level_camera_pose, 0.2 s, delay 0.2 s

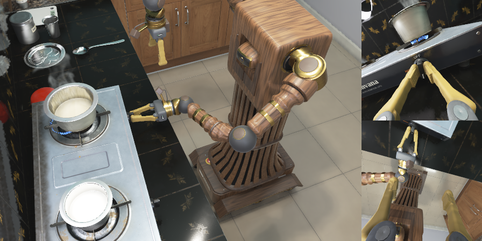R -84 760 961, 0 100 0, -37 0 93, 100. L -182 973 839, -96 0 -29, -29 16 94, 10. Camera 1049, 0 77 64, 100 0 0
R479690490500600500463500593100 L455743460404500471471516594010

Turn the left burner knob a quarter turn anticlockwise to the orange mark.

L465743457404500471471514595045
